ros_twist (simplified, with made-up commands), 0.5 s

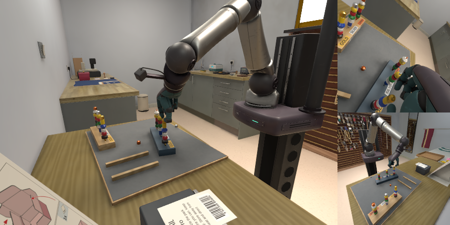R 554 102 123, 0 0 -100, 2 -100 0, 16, tips 17 25 106, 17 69 108, 7 43 74, -10 40 66, -21 39 59. Base. Camera 704 667 334, -27 -92 -30, -96 29 -2

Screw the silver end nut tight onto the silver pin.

twist: {linear: {x: 0.003, y: -0.003, z: 0.002}, angular: {x: 0.00, y: 0.01, z: 2.00}}
gripper: {position: 0.016}
thumb: {thumb_x: 0.000, thumb_y: 0.000, thumb_z: 0.000}
index: {index_x: 0.000, index_y: 0.000, index_z: 0.000}
middle: {middle_x: 0.000, middle_y: 0.000, middle_z: 0.000}
ring: {ring_x: 0.000, ring_y: 0.000, ring_z: 0.000}
little: {little_x: 0.000, little_y: 0.000, little_z: 0.000}
cmd_vel: {linear: {x: 0.000, y: 0.000}, angular: {z: 0.000}}
